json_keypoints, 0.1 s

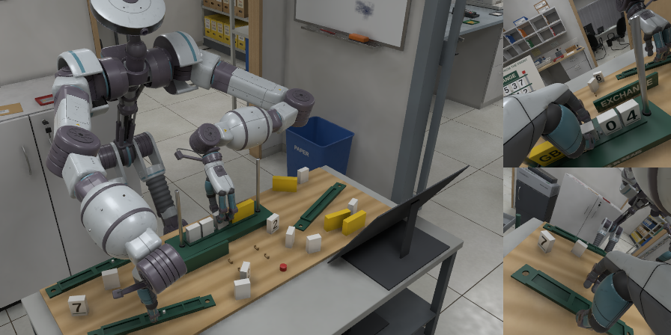R 826 -351 63, -2 0 -100, -97 23 2, 48, tips 21 24 153, 30 92 154, 6 92 155. L 633 -9 84, 12 -14 -98, -99 -3 -12, 14, tips 22 -40 153, 30 -74 154, 6 -75 154. Base. Camera 1683 -665 988, -69 52 -51, 60 80 0
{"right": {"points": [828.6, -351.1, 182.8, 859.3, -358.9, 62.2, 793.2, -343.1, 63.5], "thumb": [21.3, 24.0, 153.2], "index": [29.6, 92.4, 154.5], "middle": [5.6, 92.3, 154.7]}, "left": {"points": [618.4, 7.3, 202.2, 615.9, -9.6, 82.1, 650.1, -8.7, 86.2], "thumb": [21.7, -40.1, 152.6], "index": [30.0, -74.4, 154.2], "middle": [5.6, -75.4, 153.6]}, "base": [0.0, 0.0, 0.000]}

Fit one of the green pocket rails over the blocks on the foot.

{"right": {"points": [828.6, -350.9, 183.3, 859.3, -358.7, 62.7, 793.2, -342.9, 64.0], "thumb": [21.4, 24.5, 153.1], "index": [29.6, 92.8, 154.3], "middle": [5.6, 92.4, 154.7]}, "left": {"points": [634.3, 5.0, 203.0, 628.0, -12.3, 84.0, 648.0, -11.7, 84.5], "thumb": [23.7, -60.2, 146.1], "index": [29.2, -60.8, 149.3], "middle": [6.0, -69.0, 151.4]}, "base": [-0.1, 0.0, 0.000]}
